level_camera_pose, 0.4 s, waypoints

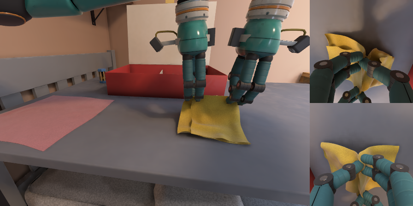R 177 101 283, -10 99 5, -16 4 -99, 0, tips 0 -5 143, 12 7 144, -12 6 145. L 86 100 298, 11 99 1, 14 -3 99, 0, tips 0 5 142, 12 -5 143, -12 -7 144. Base. Head 8 22. Camera 965, 0 37 93, 100 0 0
R544525321490599505484504401000t500500500i500500500m500500500 L522525325511599501514497599000t500500500i500500500m500500500 B500500500 E500500

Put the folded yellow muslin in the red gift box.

R540501324492598518483517403000t500515491i500487494m500486493 L517501328513598514513484598000t500486492i500510496m500514494
